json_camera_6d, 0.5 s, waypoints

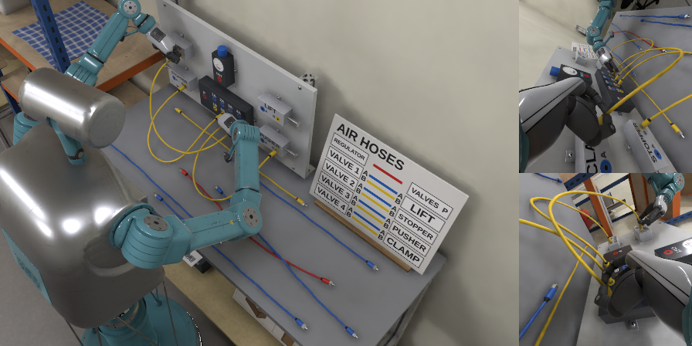R -91 -141 1713, 13 19 97, -63 -74 23, 0, tips 19 37 106, 22 53 108, 7 45 63. L -288 -379 1719, 25 40 88, -77 -47 43, 0, tips 17 -35 106, 19 -51 108, 7 -45 63. Base. Camera 1337, 0 -64 -77
{"right": {"position": [-0.091, -0.141, 1.713], "rotation": [-0.765, 0.644, -0.019, -0.631, -0.742, 0.228], "gripper": 0.000, "thumb": [0.019, 0.037, 0.106], "index": [0.022, 0.053, 0.108], "middle": [0.007, 0.045, 0.063]}, "left": {"position": [-0.288, -0.379, 1.719], "rotation": [-0.586, 0.787, -0.192, -0.770, -0.468, 0.434], "gripper": 0.000, "thumb": [0.017, -0.035, 0.106], "index": [0.019, -0.051, 0.108], "middle": [0.007, -0.045, 0.063]}, "base": [0.000, 0.000, 0.000]}

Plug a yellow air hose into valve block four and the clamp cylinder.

{"right": {"position": [-0.085, -0.144, 1.716], "rotation": [-0.766, 0.643, -0.011, -0.628, -0.744, 0.231], "gripper": 0.000, "thumb": [0.019, 0.048, 0.101], "index": [0.022, 0.043, 0.102], "middle": [0.007, 0.044, 0.063]}, "left": {"position": [-0.284, -0.380, 1.723], "rotation": [-0.580, 0.795, -0.177, -0.772, -0.467, 0.430], "gripper": 0.000, "thumb": [0.019, -0.046, 0.101], "index": [0.021, -0.041, 0.101], "middle": [0.007, -0.045, 0.063]}, "base": [0.000, 0.000, -0.001]}
